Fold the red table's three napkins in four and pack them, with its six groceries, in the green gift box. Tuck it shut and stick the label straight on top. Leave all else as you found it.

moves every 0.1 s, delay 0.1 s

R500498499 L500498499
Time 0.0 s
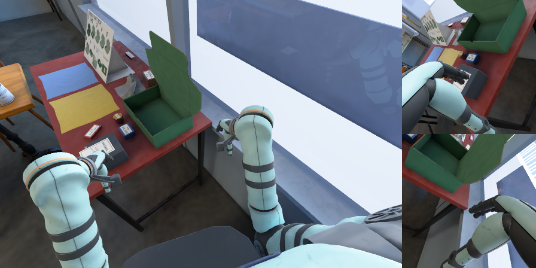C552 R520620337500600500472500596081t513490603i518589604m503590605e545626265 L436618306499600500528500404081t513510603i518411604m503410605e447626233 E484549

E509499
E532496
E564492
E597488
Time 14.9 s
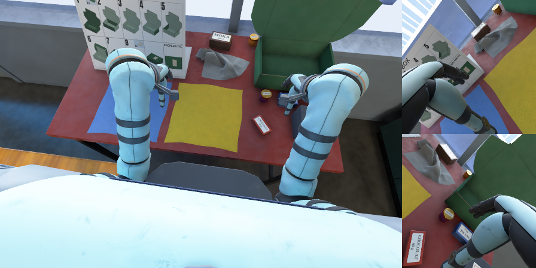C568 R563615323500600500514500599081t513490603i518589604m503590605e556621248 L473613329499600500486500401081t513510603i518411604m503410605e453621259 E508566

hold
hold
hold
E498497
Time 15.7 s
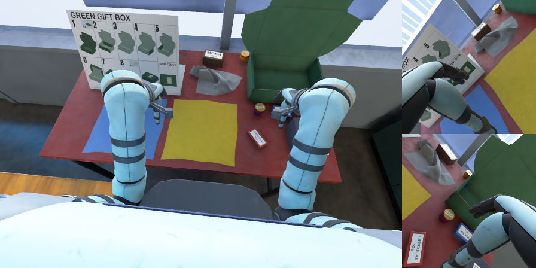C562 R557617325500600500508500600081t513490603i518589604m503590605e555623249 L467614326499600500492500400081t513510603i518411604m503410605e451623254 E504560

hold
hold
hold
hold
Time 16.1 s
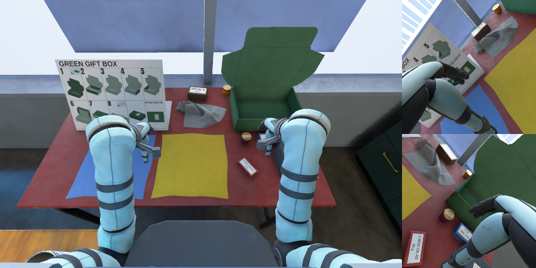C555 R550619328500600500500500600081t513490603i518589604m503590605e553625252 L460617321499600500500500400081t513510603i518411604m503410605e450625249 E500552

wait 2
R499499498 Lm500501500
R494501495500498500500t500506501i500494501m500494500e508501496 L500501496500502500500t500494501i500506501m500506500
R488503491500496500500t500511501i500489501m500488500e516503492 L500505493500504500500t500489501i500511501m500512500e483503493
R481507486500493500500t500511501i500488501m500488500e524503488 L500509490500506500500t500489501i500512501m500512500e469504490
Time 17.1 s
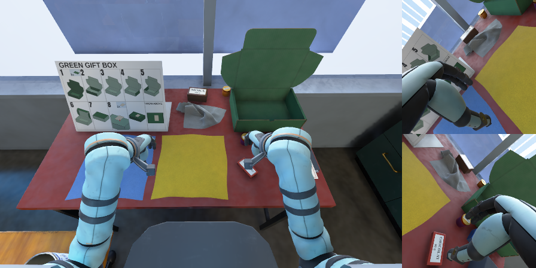C554 R538626320501600500486500599053t513506605i518571606m503572605e567626246 L460624316499600500485500401052t513493605i518429606m504429605e433627243 E500552

R480517484500490501500t500510499i500496499m500498499e513500487 L500518489500509500500t500490499i500505499m500503499
R482517485500490501500t500501500i500498500m500498500e504501485 L500519489500509499500t500499500i500502500m500502500
R483518486500490501500t500503500i500497500m500496500 L500519490500509499500t500496500i500505500m500505500
R484519487500491500500t501508499i500493500m500496500 L500519490500509499500t500495500i500504500m500502500
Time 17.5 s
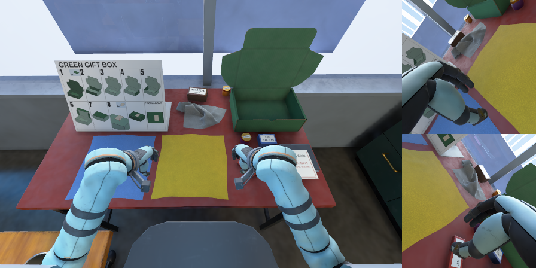C554 R529634313500600500471500596039t513514604i518565605m503566605e574626240 L460633311499600500472500404039t513486604i518435605m504434605e420625236 E500552

R486519488500491500500t502522495i500485497m500492498 L500520491500509500500t501481496i500513498m500506499
R488520488500490501500t500501500i500498500m500499500 L500522492500509500500t500498500i500502500m500501500
R489521489500491501500i500504500 L500522492500509499500i500498500
R491522491500493500500 L500522492500507499500
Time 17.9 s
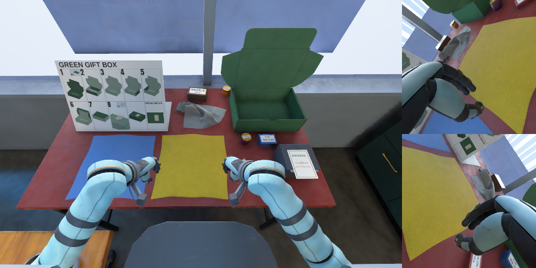C554 R523643308500600501458500591021t514525603i518556604m504561604e579625236 L460643307500600500458500409024t513477603i518442605m504438605e412622230 E500552

R492522491500494500500 L500523493500505500500
R493524491499496501500 L500525493500504500500t500502500
R495525493499497501500 L500525494500503500500
R497521495500498500500t500499500 L501521495
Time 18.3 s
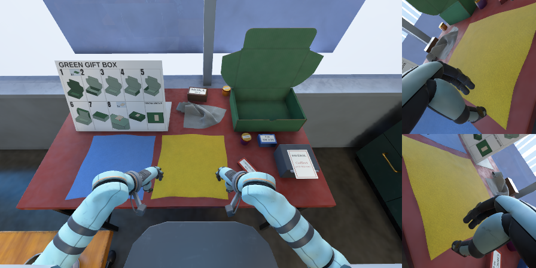C554 R520654304500600500451500587033t513517604i518563605m503562605e582624233 L460654304500600500452500413033t513483604i518437605m504437605e408620225 E500552

R498515496 L501515497501501500500
R499507498 L500507498
hold
R500499500
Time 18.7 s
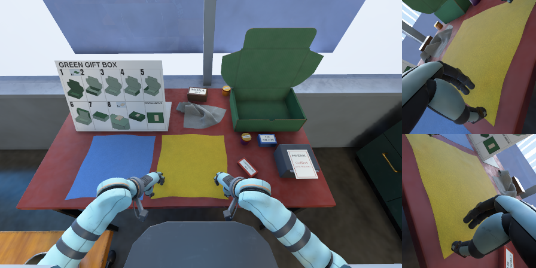C554 R519660303500600500450500586034t513516604i518563605m503562605e583624232 L460660303500600500450500413034t513484604i518437605m504437605e407619222 E500552

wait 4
R500498499
L500498500
R500498500
L501498500
hold
hold
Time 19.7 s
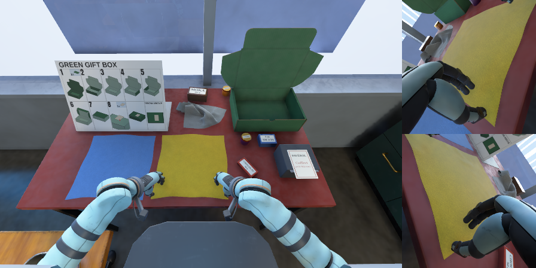C554 R519660303500600500450500586034t513516604i518563605m503562605e583624232 L460660303500600500450500413034t513484604i518437605m504437605e408620223 E500552

R500500499 L500500499
R500502499 L500502499
R500503499 L500503499
R500504499 L500504499
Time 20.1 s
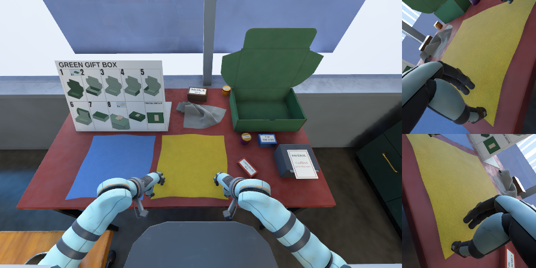C554 R519661303500600500450500586034t513516604i518563605m503562605e583624232 L460661303500600500450500413034t513484604i518437605m504437605e408620222 E500552

R500505499 L500505498
R500505499 L500505498
R500504499 L500504499
R500503499 L501502499
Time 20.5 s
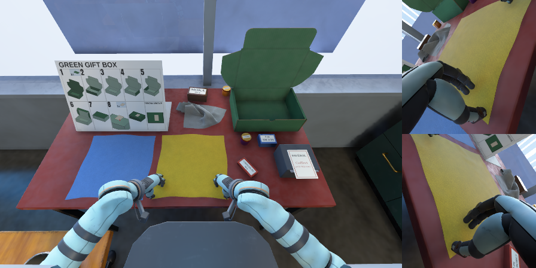C554 R519663303500600500450500586034t513516604i518563605m503562605e583624231 L460663303500600500450500413034t513484604i518437605m504437605e408619222 E500552

L501500500
L500499500
hold
hold
R500500500 L500500500
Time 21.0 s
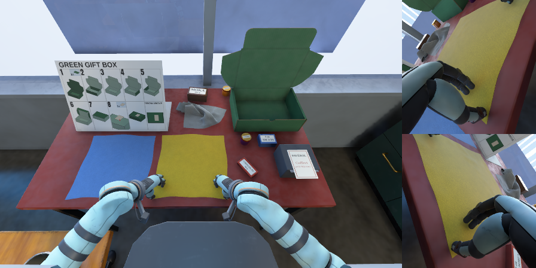C554 R519664303500600500450500586034t513516604i518563605m503562605e583624231 L460664303500600500450500413034t513484604i518437605m504437605e408619221 E500552

R500501500 L500501500
L501501500
hold
hold
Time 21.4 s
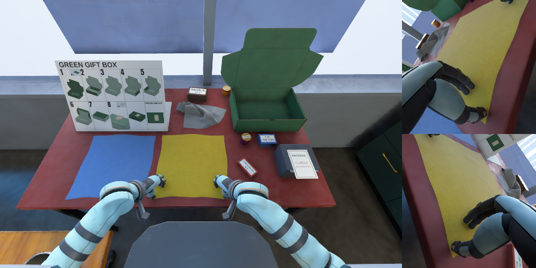C554 R519664303500600500450500586034t513516604i518563605m503562605e583624231 L460665303500600500450500413034t513484604i518437605m504437605e408620222 E500552

hold
R500501500 L500500499
L500501499
R501502500
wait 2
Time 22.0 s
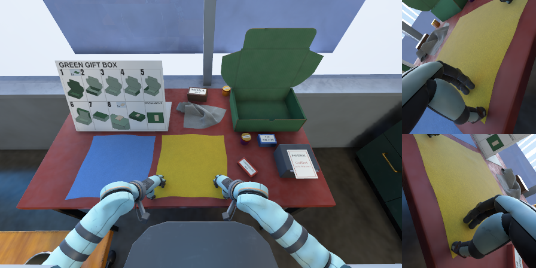C554 R519665303500600500450500586034t513516604i518563605m504562605e583624232 L460665303500600501450500413033t512483604i518437605m504437605e408620222 E500552

Rt500504500i500496500m500496500 Lt500496500i500504500m500505500
hold
Rm500496500 Li500504500
Rt500504500i500496500m500496500 Lt500496500i500504500m500505500
Rt500504500m500496500 Li500504500m500505500
Rt500504500i500496500m500496500 Lt500497500i500504500m500505500
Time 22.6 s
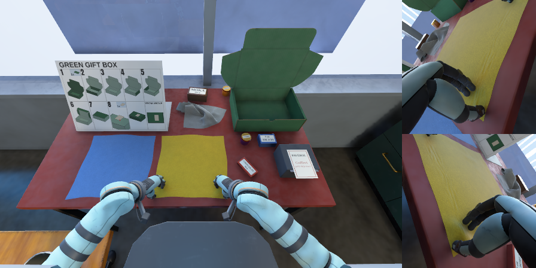C554 R519665303500600500450500586029t512518604i518560605m504558605e583624232 L460665303500600501450500413026t512480604i518442605m504442605e408620222 E500552

Rt500504500i500496500m500496500 Lt500496500i500504500m500505500
Rt500505500i500496500m500496500 Li500504500m500505500
Ri500495500m500496500 Lt500496500i500504500m500505500
Rt500505500i500495500m500496500 Lt501496500i500504500m500505500
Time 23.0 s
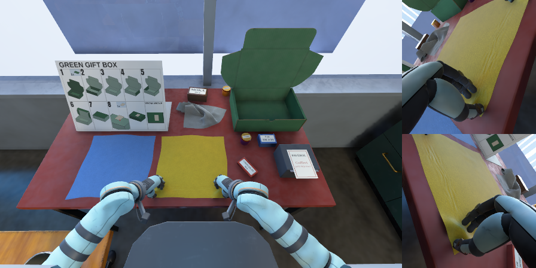C554 R518664303500600500450500586022t512521604i518557605m504554605e583624232 L460665303500600501450501413018t512477604i518446605m504447605e408620222 E500552

R501502499t500505500i500495500m500496500 Lt500496500i500504500m500505500
R501502499i500494500m500496500 Lt500496500i500505500m500505500
Rt500505500i499493499m500495500 Lt500495500i500505500m500506500
Rt500505500i499498499m500495500 L499501500t500495500i500505500m500506500
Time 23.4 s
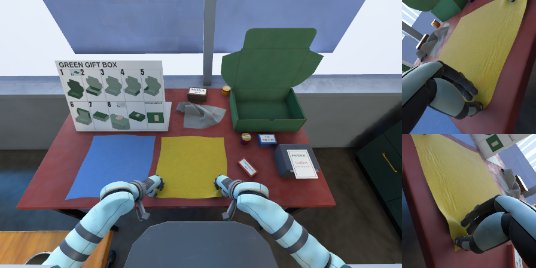C554 R518664303500600500450499586014t512525604i518555606m504549605e583624232 L460665303500600501450501413011t513474604i518450605m504450606e408620222 E500552

Rt500505500m500495500 Lt500495500i500506500m500506500
Rt500505500m500495500 Lt500495500i500506500m500500499
Rt500505500m500495500 Lt500494500i500507499
Rt500505500i500501500m500495500 Lt500494500i500506498
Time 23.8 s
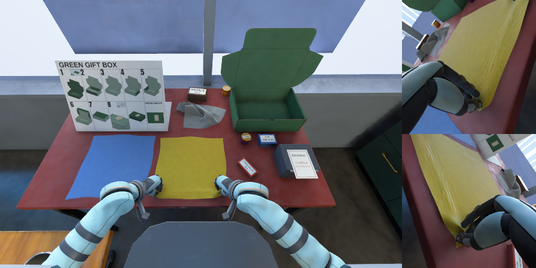C554 R518664303500600500450500586005t512530605i517552605m504544605e583624232 L460665303500600501450501413001t513470605i518456606m504456606e408620222 E500552

Rt500506500m500498500 Lt500493499
Rt501508498i500497500m500497499 Lt501491497i499506498m500503499
Rt502521491i500488496m501492496 Lt502479491i498513494m500508497
Rt504532482i499480492m501487493 Lt504470483i497520489m500512495
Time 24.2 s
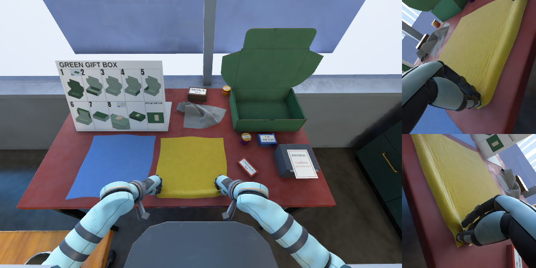C554 R518664303500600500450500586003t512532606i517553605m503542606e583624232 L460665303500600501450501413000t513466605i518460605m504453605e408620222 E500552

Rt505534479i499479490m501486492 Lt506468481i496523487m500512494
Ri499481491 Lt507470481
Rt504532481 Lt507473483m502511494
hold
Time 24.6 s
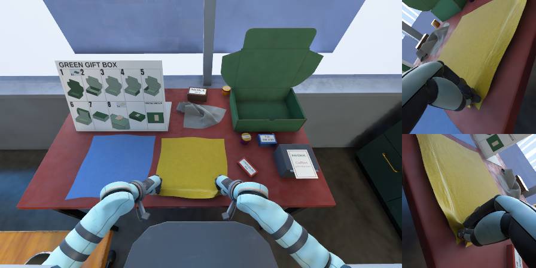C554 R518664303500600500450500586000t514536604i516548604m504541605e583624231 L460665303500600501450501413000t510458602i517465603m501456604e408620222 E500552

Lt507477486i497515490m503510495
hold
hold
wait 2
R501497501 L500495500
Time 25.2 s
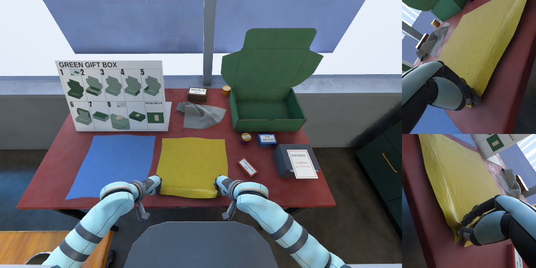C554 R518665303500600500450500586000t516537604i520548604m503540605e583624231 L460665303500600501450501413000t510455601i517467602m501457604e408620222 E500552

R501492501 L500490501
R501486502 L501485502
R501482502 L501481502499500500500
R501480504499501500500 L501480503498499500500
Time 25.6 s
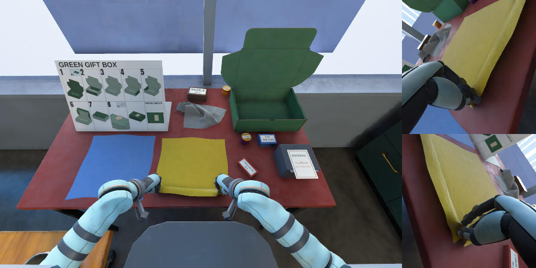C554 R519661303500600500450500586000t517537604i520548604m503540605e583624232 L460661303500600500450500413000t511455601i517467602m501457605e408619222 E500552

R500480506497502500500 L501481505497498500500
R500481509496502500500 L500481509496498500500
R500481512496502500500 L500481512496497500500
R500483514496503499500 L500483514495497500500
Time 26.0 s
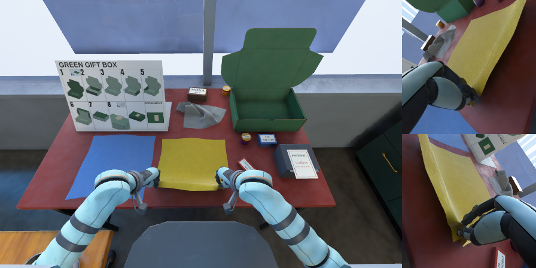C554 R519653306500600496452503588000t517537604i520548604m503541605e580625235 L460653305500600496452497412000t511455601i517467602m501457605e408620227 E500552

R500485514495503499500 L500485514495497500500
R500487515495503500500 L501487515495497501500
R500488516495503500500 L501488516495497501500
R500490517495503499500e490498524 L500490517495498500500
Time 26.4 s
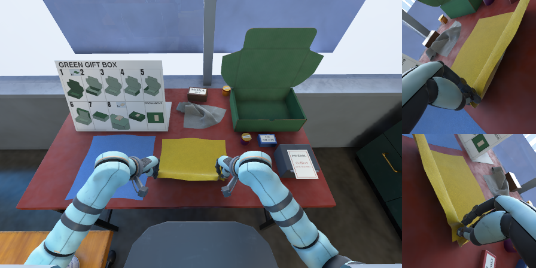C554 R519647312500599489456510589000t517538604i520548604m503541606e574626243 L460647311500599489457490410000t511455601i517467602m501457605e411622237 E500552

R500491517495502499500e497495528 L500491518495498500500
R500492519494502499500e502492531 L500491519495497501500
R501493520494503500500e500491529 L501492519495497501500
R501494520495503500500e501491528 L501495519494498500500
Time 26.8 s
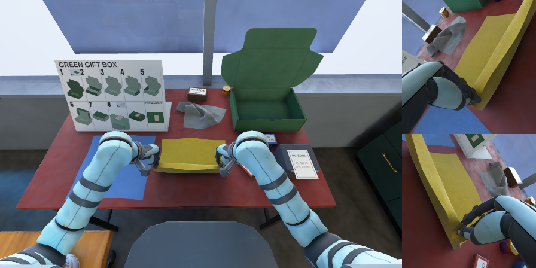C554 R519644318501598482458517589000t517538603i520548604m503540605e572624255 L460644318500598482460483410000t511455601i517467602m501457605e413621249 E500552

R500496519495503499500e504489528 L500497519494498500500
R500499519495503499500e500489525 L500499519495498501500
R500501519494502499500 L500501519495498501500
R500504518494502500500 L500504519494497501500
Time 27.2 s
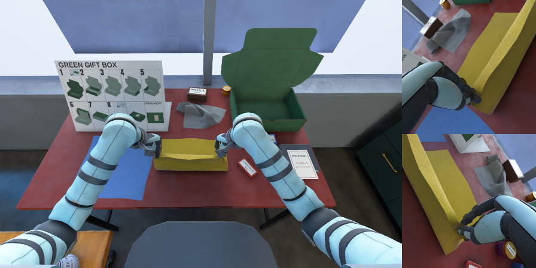C554 R519642328501596472463526589000t517539603i520549604m504538604e572619267 L460643328500596472463474411000t511455600i517467602m501457605e416619260 E500552

R501506519494503500500 L501506519494497501500
R500507518494503499500 L501507518494498501500
R500508517494502499500e497488521 L500508517494498501500
R500509516495502499500e502486522 L500509515494497501500
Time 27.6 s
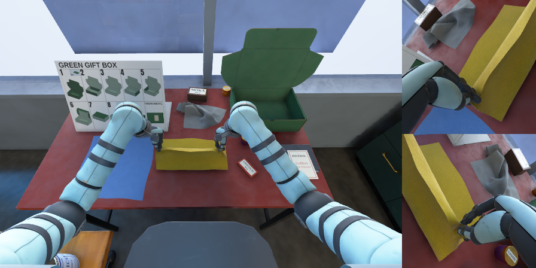C554 R519646337500593462467536587000t517540603i520549605m504537604e568615275 L460646336500593462467464412000t511455600i517467602m501457605e419615270 E500552

R501510514495503499500e498487518 L500510514495497501500
R501511513495503499500e493489515 L500511513496498501500
R500512512496502499500e495488515 L501512512496498502500
R500515510496502498500e496487516 L501515511496497502500
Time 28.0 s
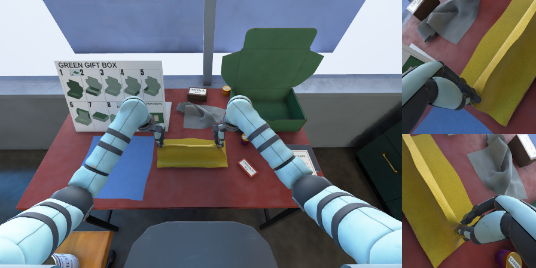C555 R519651343500589454471544585000t517540603i520549605m504537604e567610283 L460651343500589454471456415000t511454600i517467602m501457605e423612277 E500552

R501515510496503498500e493488514 L500515510496497501500
R500512508497503499500 L500513507496498501500
R500509504498502500500 L500509504498499501500
R501504501 L500504501
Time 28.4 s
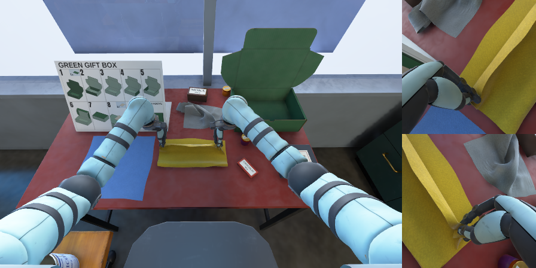C555 R518657348501585448475550583000t517540603i520549605m504537604e564605289 L460657347500585448475449417000t511454600i517467602m501457605e427609282 E500552

hold
hold
hold
R500499499t501527483m501492495 L500498499499500500500i497514491
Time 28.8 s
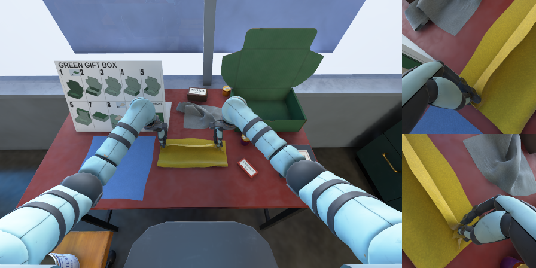C555 R519659348500585447475551582000t517540603i520549605m504537604e564604289 L460659348500585447476449417000t511454600i517467602m501457605e428609283 E500552

Rt499516491i497488495m500500498 L500498500t505490494i499505497m503504497
R500499500t497494499i498502499m500515501 Lt503512502i501488503m501492500
Rt496478502i499512501m500526503 L500499499t502526504i501473504m502482501
Rt496474502i498513501m500523502 Lt502528504i501476503m501482500
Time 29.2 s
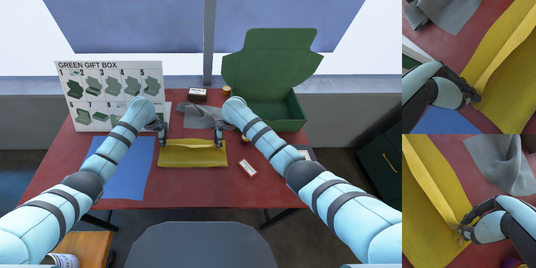C555 R519659348500585448476551583000t516540602i520550605m503540604e563604289 L460659348500585447476448418000t511454600i517465603m502456605e428608283 E500552

Rt497476502i498513501m501517500 Lt503535505m502483500
Rt499489500i499506500m500506499 Lt501516502i499488500m501493500
Rt500497500i500501500m500501500 Lt500506501m500498501
Rt500501500m500499500 Lt500498500m500501500
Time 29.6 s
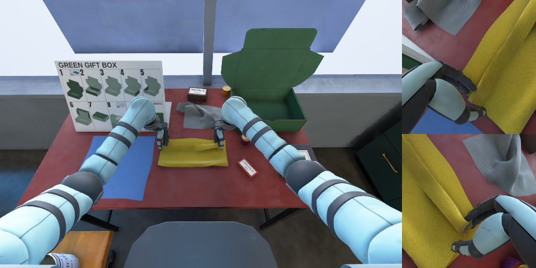C555 R519659348500585448476551583036t512515604i518564606m504564605e563604289 L460659348500585447476448418035t513486605i518441606m504436605e428608283 E500552

Ri500499500 Li500499500
Rt500501500 Lm500501500
L500498500
R500498500
L501499500
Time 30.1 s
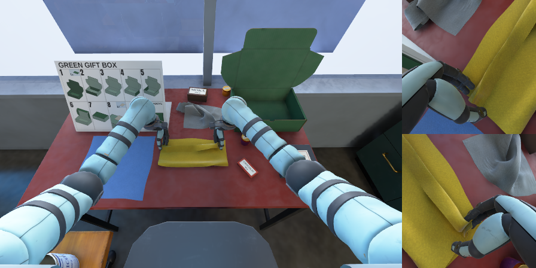C555 R519659348500585448476551583035t512516604i518563606m504563605e563604289 L460659348500585447476448418034t513484605i518438605m504437605e428608284 E500552

R500499501 L501499501
hold
R500498500 L500498500
R501498500 L500498500
